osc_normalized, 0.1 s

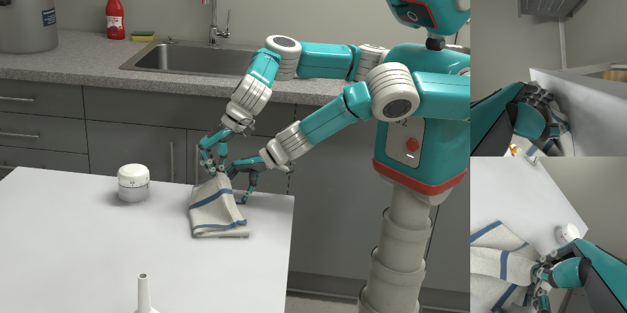R 487 -133 993, 3 19 -98, 84 -54 -8, 0, tips 11 21 83, 17 30 82, 3 32 84, -8 29 80, -17 30 72. L 439 -126 931, 57 18 -80, -38 92 -6, 36, tips 10 -8 82, 14 -54 83, 3 -54 83, -8 -54 81, -18 -56 72. Camera 996 592 1452, -55 -71 -43, -80 60 4

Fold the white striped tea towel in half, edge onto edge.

[0.000, 0.000, 0.000, 0.000, 0.000, 0.000, 1.00, 0.000, 0.000, 0.000, 0.000, 0.000, 0.000, 0.000, 0.000, 0.000, 0.000, 0.000, 0.000, 0.000, 0.000, 0.000, -0.001, 0.002, -0.006, 0.000, 0.000, 0.000, -0.12, 0.000, 0.000, 0.000, 0.000, 0.000, 0.000, 0.000, 0.000, 0.000, 0.000, 0.000, 0.000, 0.000, 0.000, 0.000]
